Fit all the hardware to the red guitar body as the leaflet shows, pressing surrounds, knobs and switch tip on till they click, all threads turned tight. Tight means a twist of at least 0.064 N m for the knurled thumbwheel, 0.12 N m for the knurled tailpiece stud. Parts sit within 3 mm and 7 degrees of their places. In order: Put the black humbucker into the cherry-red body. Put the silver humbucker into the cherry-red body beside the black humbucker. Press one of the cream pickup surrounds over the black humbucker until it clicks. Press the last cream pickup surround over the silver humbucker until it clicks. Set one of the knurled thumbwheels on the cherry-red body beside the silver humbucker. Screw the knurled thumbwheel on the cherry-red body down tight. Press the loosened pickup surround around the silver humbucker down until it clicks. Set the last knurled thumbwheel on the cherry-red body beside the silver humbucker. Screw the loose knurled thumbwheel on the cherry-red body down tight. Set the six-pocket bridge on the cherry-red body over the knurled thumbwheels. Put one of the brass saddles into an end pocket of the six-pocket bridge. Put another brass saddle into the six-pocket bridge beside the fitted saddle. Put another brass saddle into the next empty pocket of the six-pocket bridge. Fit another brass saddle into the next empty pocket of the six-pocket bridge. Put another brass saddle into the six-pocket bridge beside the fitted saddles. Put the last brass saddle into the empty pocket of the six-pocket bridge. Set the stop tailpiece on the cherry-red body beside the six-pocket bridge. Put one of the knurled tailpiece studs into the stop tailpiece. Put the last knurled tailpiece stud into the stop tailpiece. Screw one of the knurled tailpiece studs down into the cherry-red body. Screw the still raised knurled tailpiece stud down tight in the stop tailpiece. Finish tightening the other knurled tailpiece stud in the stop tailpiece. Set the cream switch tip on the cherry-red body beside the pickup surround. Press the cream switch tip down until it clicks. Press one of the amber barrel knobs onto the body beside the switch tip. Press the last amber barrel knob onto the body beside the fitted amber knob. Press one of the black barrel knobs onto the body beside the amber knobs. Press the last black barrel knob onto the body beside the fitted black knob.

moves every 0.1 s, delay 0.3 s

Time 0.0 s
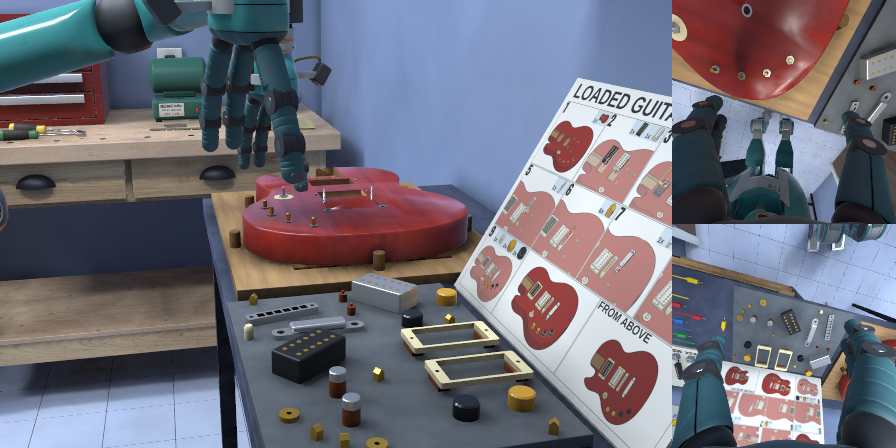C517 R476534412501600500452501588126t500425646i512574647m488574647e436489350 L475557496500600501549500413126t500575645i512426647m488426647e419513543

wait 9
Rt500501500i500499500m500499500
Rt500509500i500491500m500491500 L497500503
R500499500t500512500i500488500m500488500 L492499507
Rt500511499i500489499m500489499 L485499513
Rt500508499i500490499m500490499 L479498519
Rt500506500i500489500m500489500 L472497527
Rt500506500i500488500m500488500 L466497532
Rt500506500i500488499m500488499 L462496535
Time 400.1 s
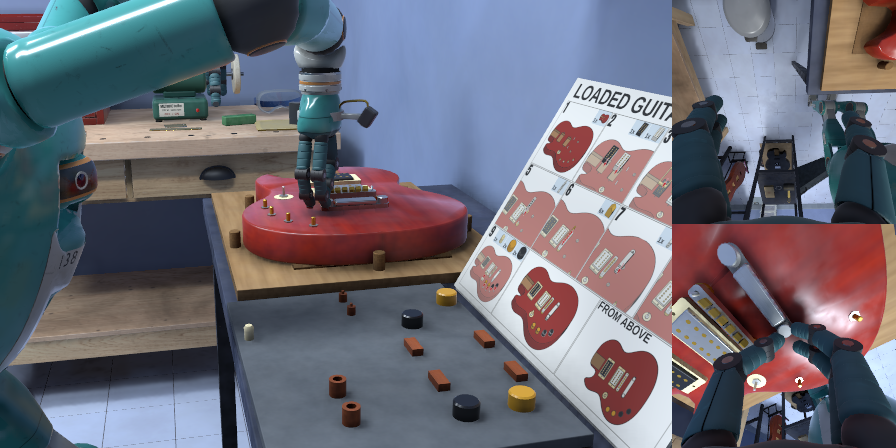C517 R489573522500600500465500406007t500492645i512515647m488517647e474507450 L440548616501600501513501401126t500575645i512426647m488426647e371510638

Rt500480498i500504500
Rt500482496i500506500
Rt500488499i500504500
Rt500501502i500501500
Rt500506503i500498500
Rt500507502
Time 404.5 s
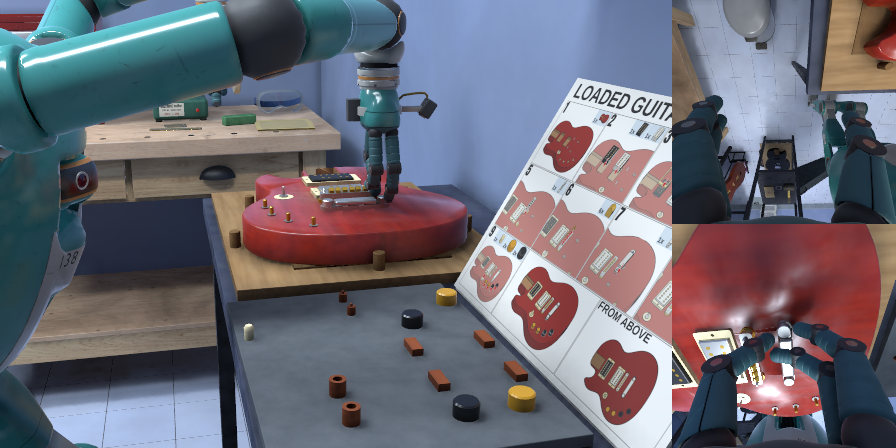C517 R510572525500600500516500401007t500481645i512518646m488492633e475514459 L440548616501600501513501401126t500575645i512426647m488426647e371510638

hold
hold
Rt500509500i500491500
Rt500520494i500481493
Ri500481492
Rt500521491i500480491
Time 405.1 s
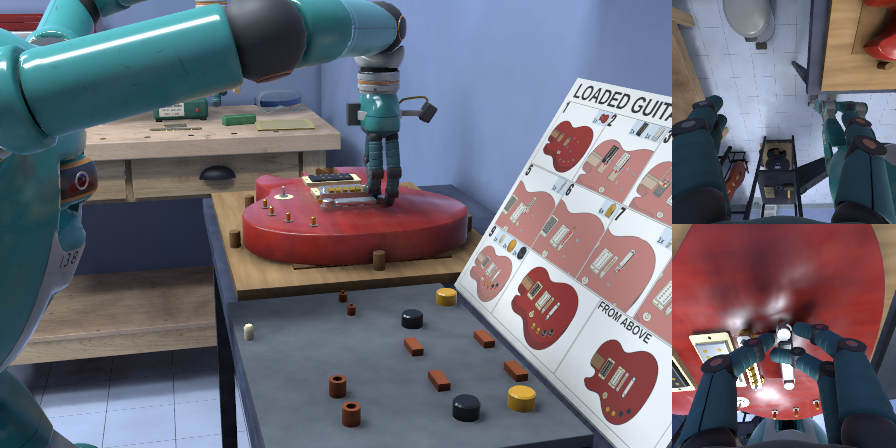C517 R510573524500600500516500401007t500481645i512518646m488492633e476514459 L440548616501600501513501401126t500575645i512426647m488426647e371510638

Rt500524488i500480490
hold
Rt500523489
Rt500522489i500479490
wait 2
R500500499500507500500
R500500500500515500500
R500500500500518500500
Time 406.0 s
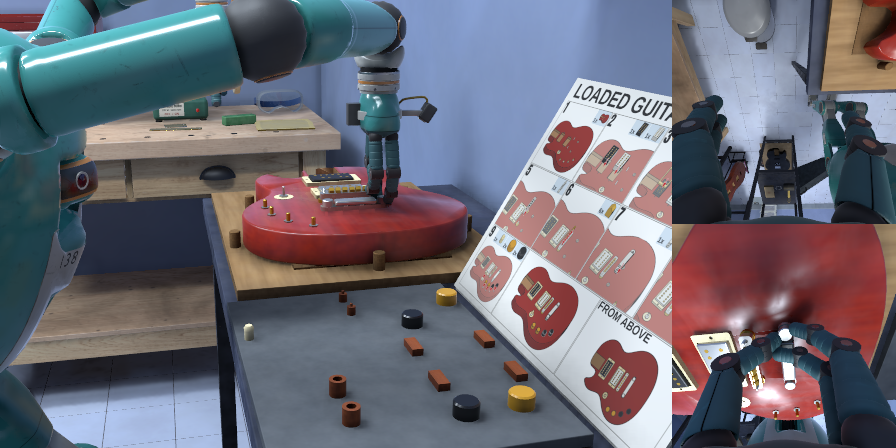C517 R510573525500600500516500401000t500489645i512513646m488494634e475514459 L440549616501600501513501401126t500575645i512426647m488426647e371510638

R500500500500518500500
R500500500500518500500
R501500500500518499500
R501500500500518499500
R500500500500517500500
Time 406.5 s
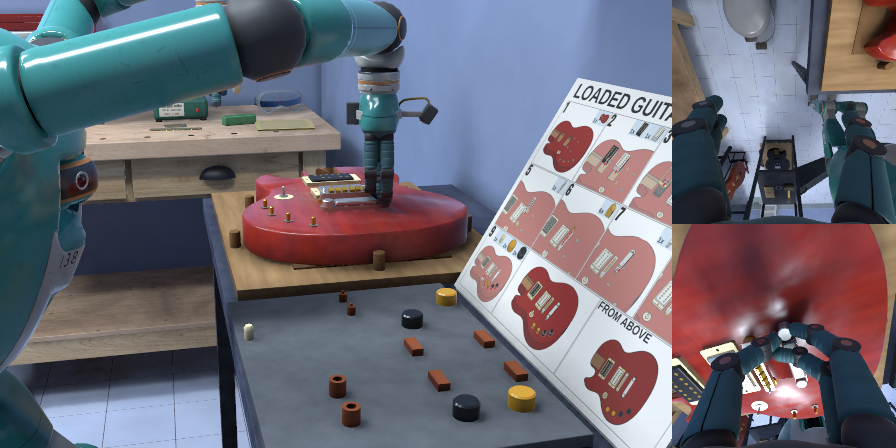C517 R510573525500600500492500400000t500489645i512513646m488494634e475514460 L440549616501600501513501401126t500575645i512426647m488426647e371510638

R500500500500511500500
hold
R500500499
hold
Rt500504497i500501500
